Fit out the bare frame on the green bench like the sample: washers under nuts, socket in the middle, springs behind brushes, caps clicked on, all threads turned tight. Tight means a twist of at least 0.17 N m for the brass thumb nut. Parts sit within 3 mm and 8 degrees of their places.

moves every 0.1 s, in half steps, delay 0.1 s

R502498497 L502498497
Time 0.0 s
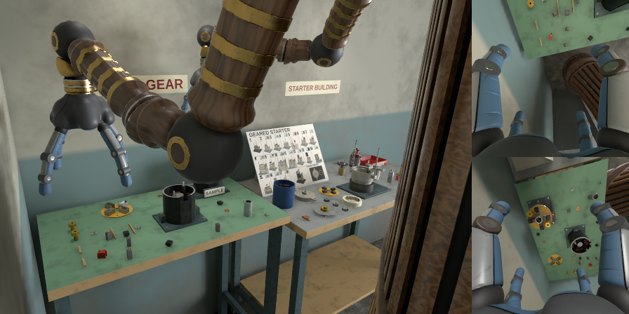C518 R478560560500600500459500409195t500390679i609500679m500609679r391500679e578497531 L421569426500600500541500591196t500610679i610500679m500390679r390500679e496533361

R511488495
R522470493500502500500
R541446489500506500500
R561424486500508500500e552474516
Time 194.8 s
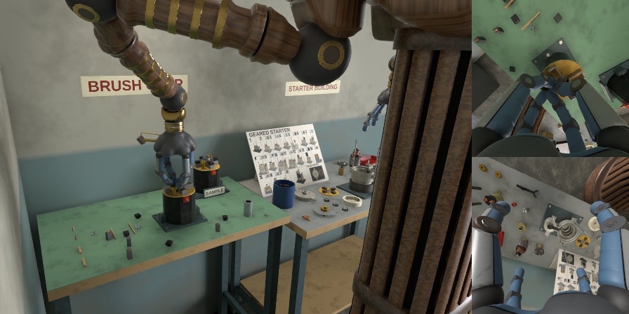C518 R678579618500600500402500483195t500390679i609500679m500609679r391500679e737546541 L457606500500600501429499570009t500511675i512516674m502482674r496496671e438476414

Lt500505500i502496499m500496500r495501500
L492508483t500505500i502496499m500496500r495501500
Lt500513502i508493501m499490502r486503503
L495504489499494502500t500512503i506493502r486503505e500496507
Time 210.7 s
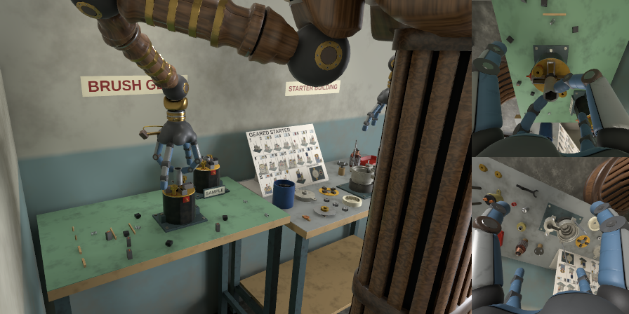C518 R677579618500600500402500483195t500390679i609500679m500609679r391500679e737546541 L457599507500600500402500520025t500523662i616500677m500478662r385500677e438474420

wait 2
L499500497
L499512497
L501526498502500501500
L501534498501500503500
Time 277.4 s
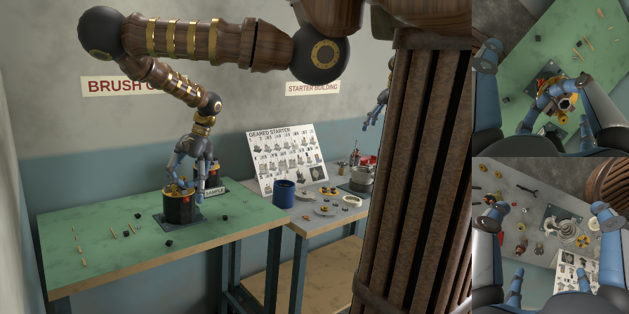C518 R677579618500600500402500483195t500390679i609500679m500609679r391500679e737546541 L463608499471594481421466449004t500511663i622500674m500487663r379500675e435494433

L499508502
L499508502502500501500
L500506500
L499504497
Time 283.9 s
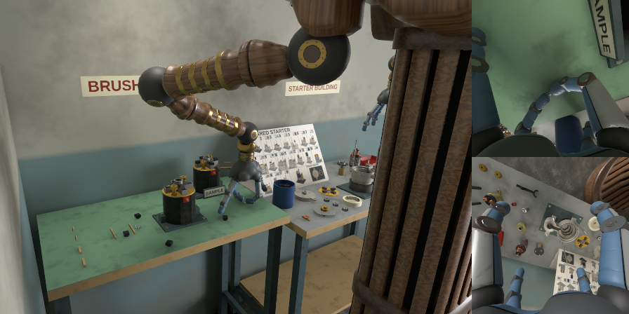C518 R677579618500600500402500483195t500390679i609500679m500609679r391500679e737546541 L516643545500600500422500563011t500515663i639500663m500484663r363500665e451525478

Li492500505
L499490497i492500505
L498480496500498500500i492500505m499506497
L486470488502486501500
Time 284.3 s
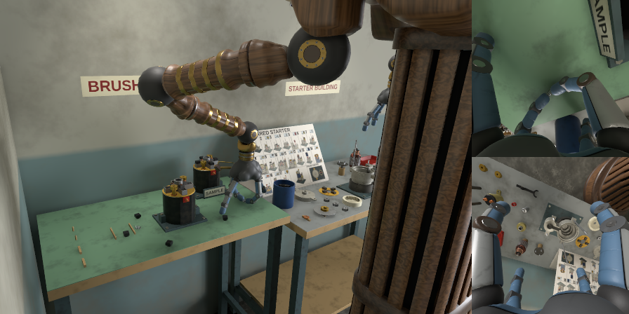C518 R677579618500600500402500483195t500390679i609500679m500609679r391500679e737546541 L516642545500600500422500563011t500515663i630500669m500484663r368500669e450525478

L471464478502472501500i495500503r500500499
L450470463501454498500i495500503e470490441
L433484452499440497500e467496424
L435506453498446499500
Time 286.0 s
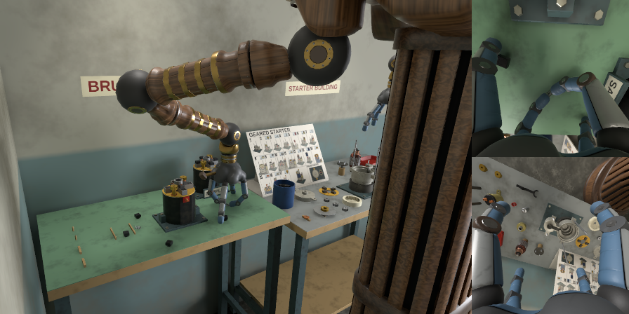C518 R677579618500600500402500483195t500390679i609500679m500609679r391500679e737546541 L499642534500600499401500516011t500515663i623500673m500484663r372500672e443527458

Lt500502500i500500501m500498500r499500500
Lt500503500m500497500r502500501
Lt500506499i503500498m500494499r498500498
Lt500507499i507500495m500494499r496500497
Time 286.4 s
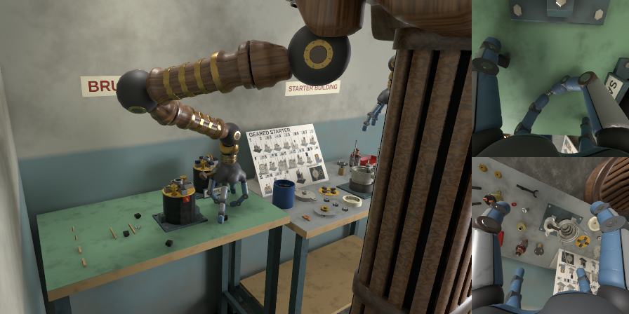C518 R677579618500600500402500483195t500390679i609500679m500609679r391500679e737546541 L499642534500600499401500516016t500517663i624500673m500482664r371500671e443527459

Lt500505500i517500488r486500489
L499506494i517500488r477500481
Li517500486r482500485
Li509500493
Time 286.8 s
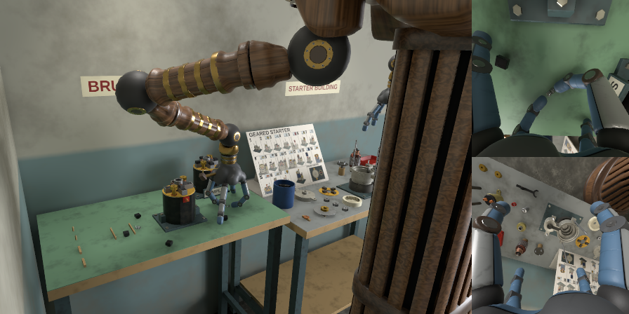C518 R677579618500600500402500483195t500390679i609500679m500609679r391500679e737546541 L499643534500600500401500516028t500524663i638500664m500476663r364500666e442528458

Li504500497r498500498
Lr501500501
hold
L499496497t500497500i499500501m500503500
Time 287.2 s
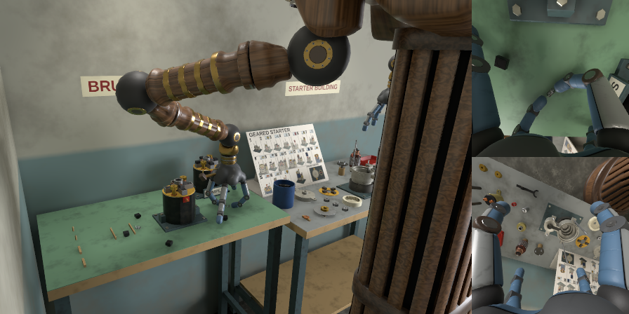C518 R677579618500600500402500483195t500390679i609500679m500609679r391500679e737546541 L499643534500600500401500516029t500524663i647500657m500476663r353500656e443528458

L499480497t500498499i499500501m500502499r502500501
L499458497t500497498i496500504m500505497r505500504
L499430497t500499500i499500500m500501500r500499500
L499406497t500498499i499500501m500503499r501500501e486438495
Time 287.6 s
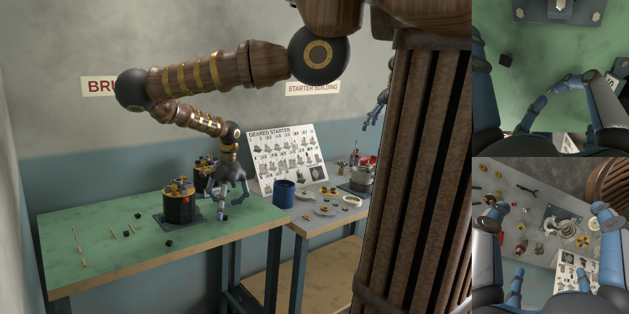C518 R677579618500600500402500483195t500390679i609500679m500609679r391500679e737546541 L499638534500600500401500516024t500522662i645500658m500478662r356500659e442525457

L499392497t500498499i495500504m500503499r506500505e488430497
L499388497500506500500t500500501i502500498m500500501r499500499e490432493
L501408498498534499500t500499500i499500501m500502499r501500501e494434501
L499434497498566499500t500501501i504500496m500499501r495500496e496438502
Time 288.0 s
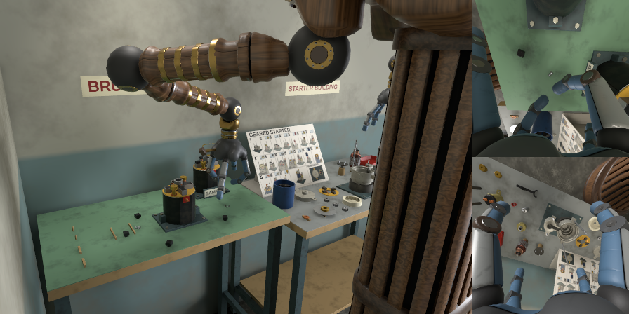C518 R677579618500600500402500483195t500390679i609500679m500609679r391500679e737546541 L499616533499600501402499517019t500520661i642500661m500481661r359500662e439511455

Re498502503 L500450500498580499500m500499501e499448504
L498456499500582500500t500500501i502500498e501456503
L499468497500582500500e502466504
Re502494504 L501484496500582500500e501476506
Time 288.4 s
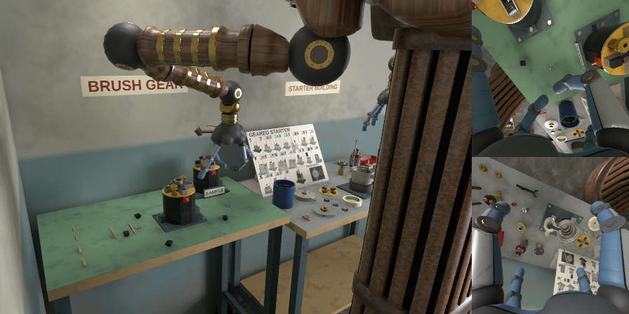C518 R677579618500600500402500483195t500390679i609500679m500609679r391500679e737546541 L499604534500600500425500566021t500520662i645500658m500480662r354500657e439499456

L499508497500582500500e503496509
L498532499500580500500e504508515
L499556497501572498500e505520518
L499568497500562500500e503534517
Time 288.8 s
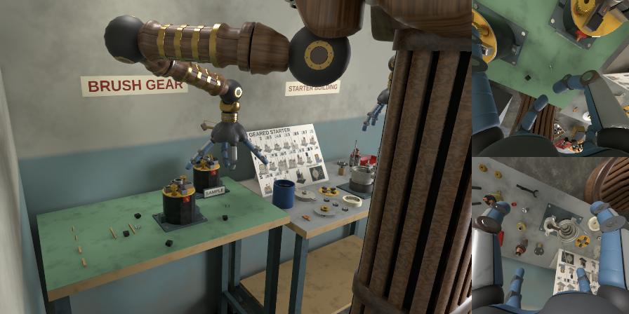C518 R677579618500600500402500483195t500390679i609500679m500609679r391500679e737546541 L499605534500600500478500598020t500520663i646500657m500480662r354500657e439496457

Re499498504 L499580497500536500500e505550518
L501586496e504556512
L499564497
L499542497
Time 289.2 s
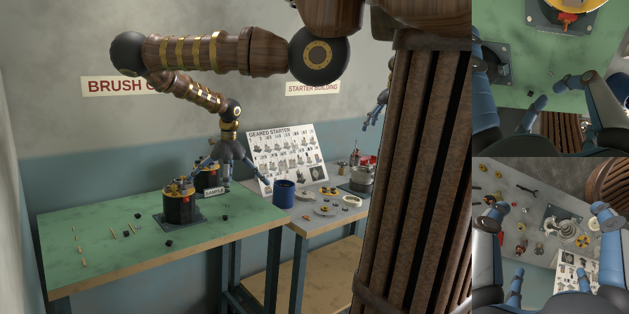C518 R677579618500600500402500483195t500390679i609500679m500609679r391500679e737545541 L499622534500600499508501600020t500520663i646500657m500480662r354500657e440506461

L499524497
L501514498
L499508497
L499502497
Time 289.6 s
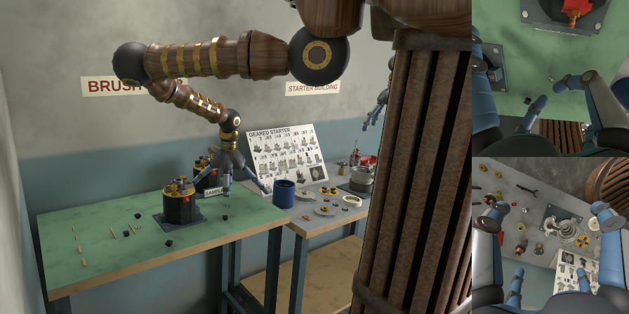C518 R677579618500600500402500483195t500390679i609500679m500609679r391500679e737545541 L499629534500600500507500600020t500520663i646500657m500480662r354500657e441510462

hold
hold
L499512497
L500530500
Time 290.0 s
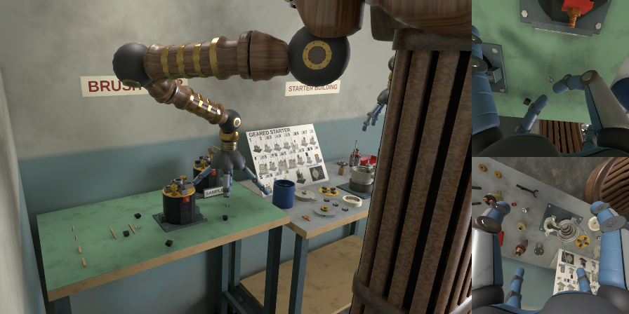C518 R677579618500600500402500483195t500390679i609500679m500609679r391500679e737545541 L499630534500600500507500600020t500520663i646500657m500480662r354500657e441511462

L500546500502498501500
L502550501
L503542499
L502528497t500497500m500502501
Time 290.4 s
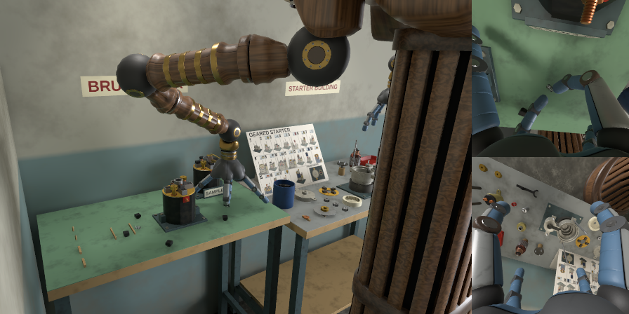C518 R677579618500600500402500483195t500390679i609500679m500609679r391500679e737545541 L499640534500600500506500600020t500520663i646500657m500480662r354500657e442517463

L499512497t500495500m500504501
Lt500495500m500505500
Lt500495500m500506500
L499500497t500495500m500506500
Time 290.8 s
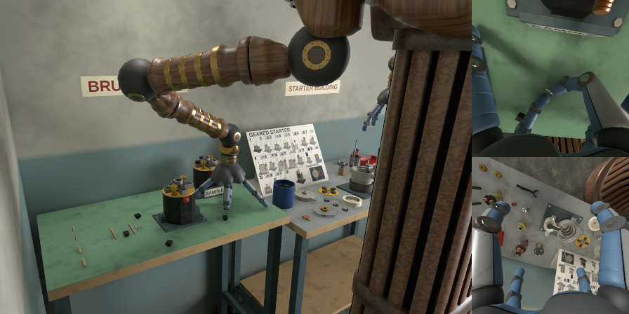C518 R677579618500600500402500483195t500390679i609500679m500609679r391500679e737545541 L499642534500600500506500600012t500515663i646500657m500484663r354500657e443520463

Lt500495500m500505500
Lt500495500m500506500
Lt500499498i499500501m500503497r501500501
Lt500497496i493500506m500506494r504500504
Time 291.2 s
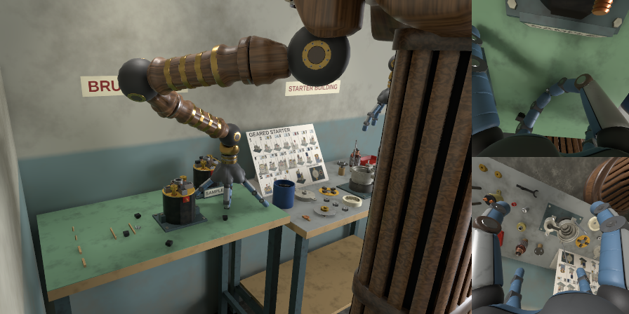C518 R677579618500600500402500483195t500390679i609500679m500609679r391500679e737545541 L499642534500600500506500600005t500511664i646500657m500487665r354500657e443520463

Lm500506494r508500507
Lt500496497i492500506m500506496r509500508
Lt500496498i492500506r508500507
Li492500506r506500505
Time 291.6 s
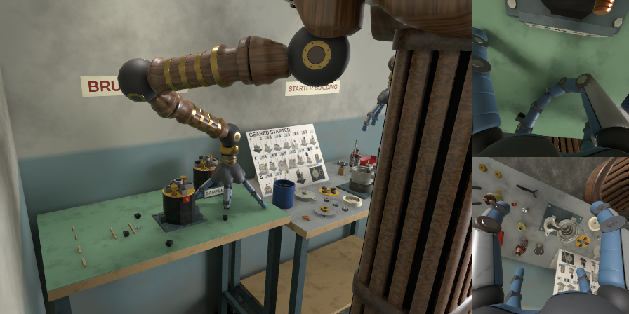C518 R677579618500600500402500483195t500390679i609500679m500609679r391500679e737545541 L499642534500600500506500600004t500512663i638500664m500488663r362500664e443520463

Li492500505r505500503
Li492500505r503500502
L499498497i492500505r502500501
L499490497i492500505r506500504
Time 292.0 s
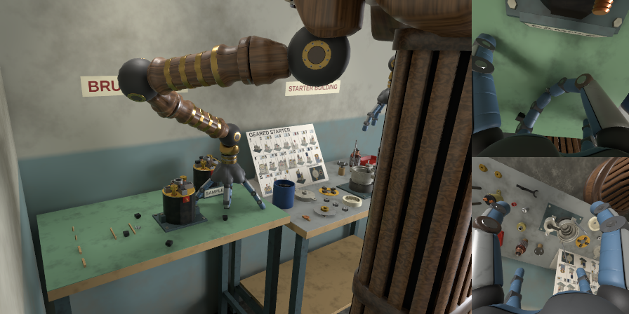C518 R677579618500600500402500483195t500390679i609500679m500609679r391500679e737545541 L499642534500600500506500600004t500511663i630500669m500488663r367500668e443520463

L499478497
L498456496i494500503r505500503
L495432494e490448490
L485410487
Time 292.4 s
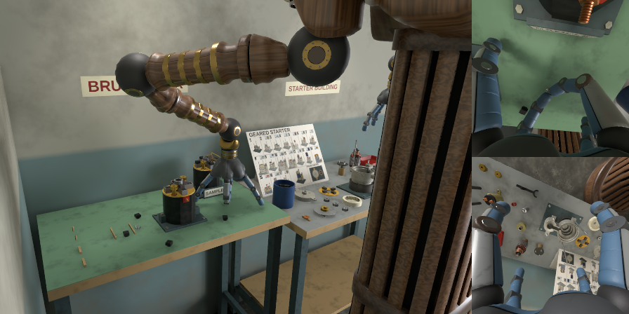C518 R677579618500600500402500483195t500390679i609500679m500609679r391500679e737545541 L499635534500600501506499600004t500511663i622500674m500488663r373500672e442517462

L470396480r503500501
L452396467
L436406456r503500502
L421422449r503500502e484430409
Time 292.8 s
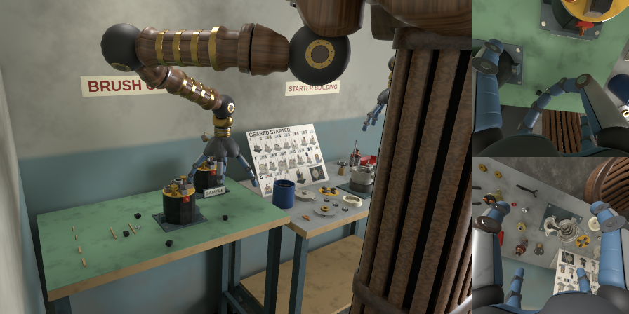C518 R677579618500600500402500483195t500390679i609500679m500609679r391500679e737545540 L491614529499600501506499600004t500511663i621500675m500488663r376500673e438500453

L411438442497496498500e492440412
L405456440489478495500e495458419
L402472441481460489500e499478441
L400488441469444489500e500492468
